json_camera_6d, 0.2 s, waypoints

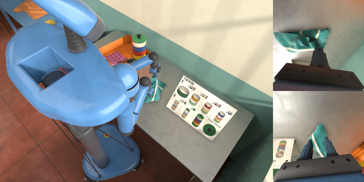R 85 28 1418, 13 39 91, -86 -42 30, 39. L 160 -128 1516, 17 52 84, 53 -76 37, 3. Base. Camera 1298, -1 -58 -81
{"right": {"position": [0.085, 0.028, 1.418], "rotation": [-0.500, 0.820, -0.279, -0.856, -0.421, 0.300], "gripper": 0.039}, "left": {"position": [0.160, -0.128, 1.516], "rotation": [-0.828, -0.383, 0.409, 0.534, -0.762, 0.366], "gripper": 0.003}, "base": [0.000, 0.000, 0.000]}

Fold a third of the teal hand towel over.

{"right": {"position": [0.084, 0.031, 1.429], "rotation": [-0.483, 0.812, -0.329, -0.869, -0.398, 0.293], "gripper": 0.039}, "left": {"position": [0.160, -0.128, 1.515], "rotation": [-0.828, -0.383, 0.409, 0.534, -0.762, 0.366], "gripper": 0.006}, "base": [0.000, 0.000, 0.000]}
